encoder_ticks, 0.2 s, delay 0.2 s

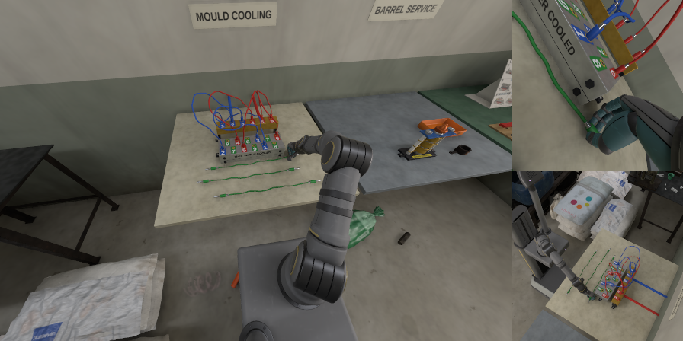R joints 29 47 16 88 15 6 -50, 611 -139 12, 8 -16 -98, 98 17 5, 8, tips 12 30 103, 20 51 104, 5 51 103. Torso joints 559. Base. Head -9 52. Camera 13 147 675, 62 -9 -78, -15 -99 0
2382,2588,2226,3053,2222,2121,1479,8,12,30,103,20,51,104,5,51,103,559,0,0,2048,1951,2634

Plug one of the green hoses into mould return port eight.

2362,2555,2206,3067,2226,2140,1496,0,15,48,96,18,40,101,4,42,100,559,0,0,2048,1951,2634
